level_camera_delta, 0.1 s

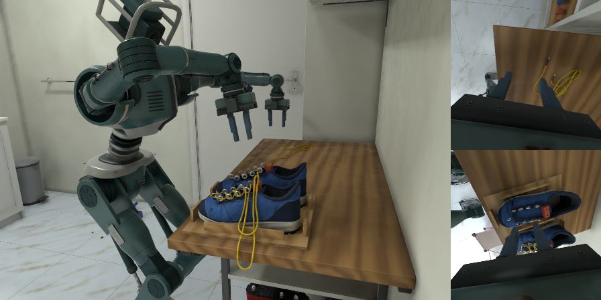R 44 234 989, 18 97 -14, 93 -22 -31, 30. L 243 336 1664, 1 100 0, 89 0 -45, 56. Base. Camera 435, -1 27 96, 100 3 0

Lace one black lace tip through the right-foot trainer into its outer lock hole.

R500500500 L544515514500500499500 B500500500
